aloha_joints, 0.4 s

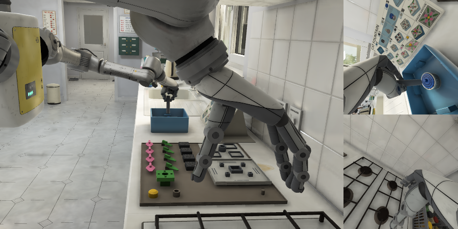R joints 66 108 -70 101 -88 48 -155, 547 -525 303, 0 0 -100, 98 -18 0, 104, tips 9 -10 133, 25 112 135, 6 113 135, -11 113 131. L joints 14 78 -26 101 30 -64 33, 590 663 151, -6 51 -86, -99 -13 -1, 3, tips 16 -38 134, 17 -64 135, 7 -48 68, -12 -47 60. Torso joints 851. Base. Camera 397 -886 479, 13 96 -25, 99 -13 3
[0.250, 1.358, -0.452, 1.771, 0.516, -1.109, 0.578, 0.02, 0.016, -0.038, 0.134, 0.017, -0.064, 0.135, 0.007, -0.048, 0.068, -0.012, -0.047, 0.060, 1.148, 1.889, -1.219, 1.762, -1.540, 0.843, -2.705, 1.00, 0.009, -0.010, 0.133, 0.025, 0.112, 0.135, 0.006, 0.113, 0.135, -0.011, 0.113, 0.131, 0.851, 0.000, 0.000, 0.000]

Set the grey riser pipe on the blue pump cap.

[0.285, 1.301, -0.529, 1.795, 0.344, -1.213, 0.605, 0.00, 0.020, -0.074, 0.116, 0.024, -0.028, 0.115, 0.007, -0.048, 0.068, -0.012, -0.047, 0.060, 1.148, 1.891, -1.219, 1.764, -1.539, 0.842, -2.706, 1.00, 0.009, -0.010, 0.133, 0.025, 0.112, 0.135, 0.007, 0.113, 0.135, -0.011, 0.113, 0.131, 0.851, 0.000, 0.000, 0.000]
